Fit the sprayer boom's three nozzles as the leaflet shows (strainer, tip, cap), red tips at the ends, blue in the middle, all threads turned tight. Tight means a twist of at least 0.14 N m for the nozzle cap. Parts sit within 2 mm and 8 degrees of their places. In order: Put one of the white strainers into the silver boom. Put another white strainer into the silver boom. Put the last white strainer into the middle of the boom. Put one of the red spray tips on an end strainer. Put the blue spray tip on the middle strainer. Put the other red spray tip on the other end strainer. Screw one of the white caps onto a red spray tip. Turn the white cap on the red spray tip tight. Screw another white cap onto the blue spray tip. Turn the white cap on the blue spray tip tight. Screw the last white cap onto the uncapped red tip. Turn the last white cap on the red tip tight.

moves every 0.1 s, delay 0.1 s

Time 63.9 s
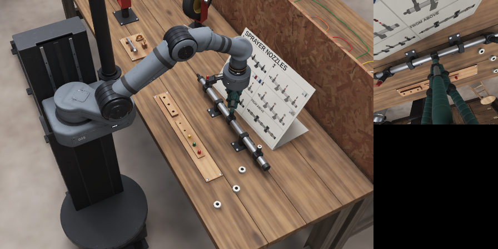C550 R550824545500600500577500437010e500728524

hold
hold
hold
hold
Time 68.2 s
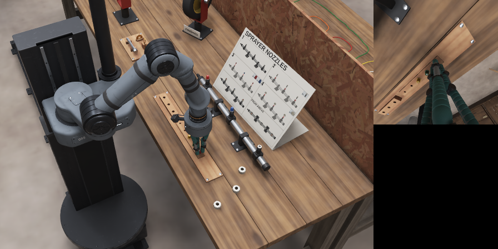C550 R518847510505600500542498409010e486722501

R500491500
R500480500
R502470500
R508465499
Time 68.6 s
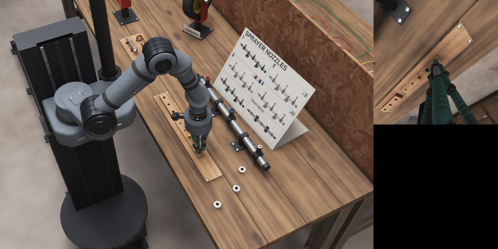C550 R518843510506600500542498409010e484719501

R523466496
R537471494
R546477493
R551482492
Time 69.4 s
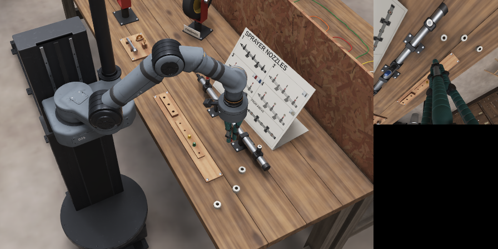C550 R549820505504600500542498409010e493720498

R546491493
R540497493
R532503494
R524506496
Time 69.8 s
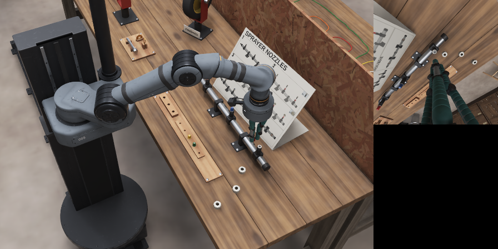C550 R568816501504600500542498409010e507733500

R513505498
R505502499
hold
hold
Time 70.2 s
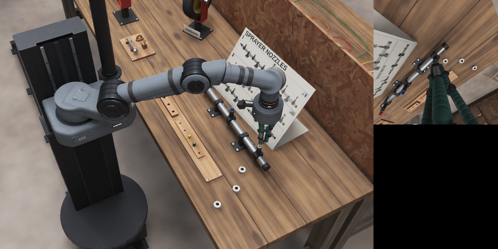C550 R574818500505600500542498409010e512741501

hold
R500502500
R499504500
R498505500
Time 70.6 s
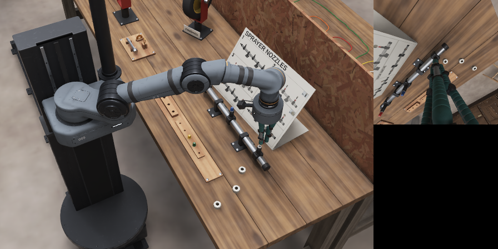C550 R574818500505600500542497409010e512741501

R499505500
R499504500
R499504500
R498504500
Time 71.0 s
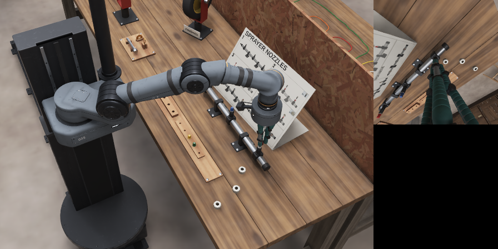C550 R574820500505600500542497409010e511740501

R498505500
R499504500
R499504500
R499503500
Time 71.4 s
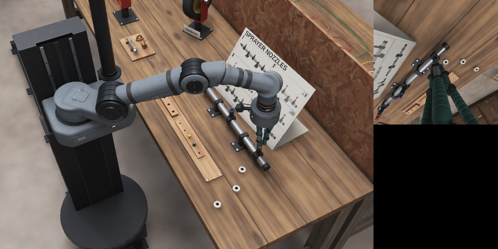C550 R573822500505600500542497409010e511740501

R500503500
R500502500
R500502500
R500502500
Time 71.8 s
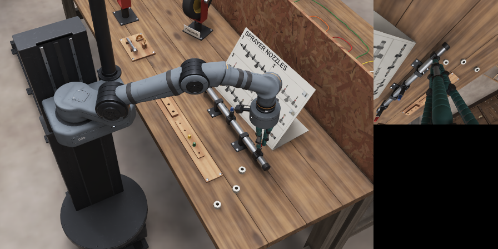C550 R573823500505600500542497409010e511740501

R500503500
R500503500
R500500500
hold
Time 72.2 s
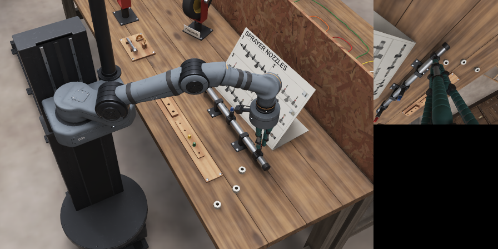C550 R573824500506600500542497409010e511740500

hold
hold
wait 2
R500500500500500500515
hold
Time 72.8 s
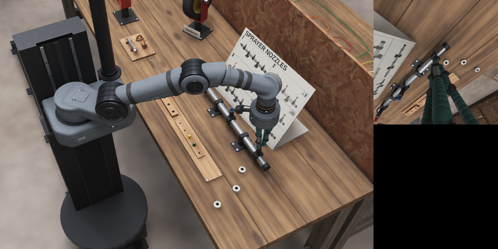C550 R573824500505600500542497409010e511740500

hold
hold
hold
hold
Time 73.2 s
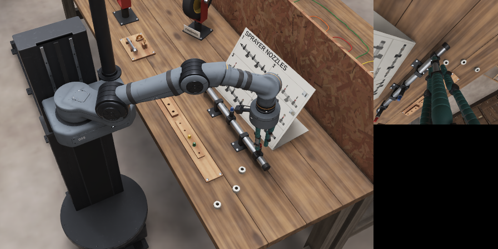C550 R573824500505600500542497409026e511740500

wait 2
R500492500
R499486498
R493491490
R485502480500500500514
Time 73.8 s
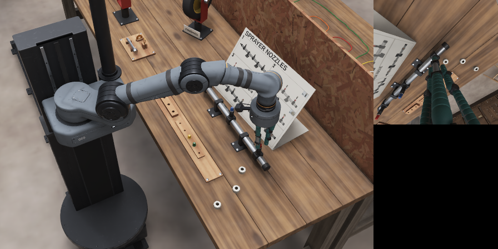C550 R573822500505600500542497409026e510739500

R480512472
R478519469
R477523469
R477523468
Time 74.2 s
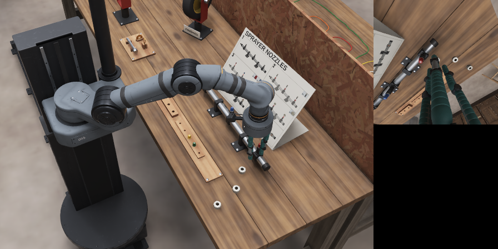C550 R566824491506600499542497409036e505734492

R477523468
R478523470
R481522475
R486520481
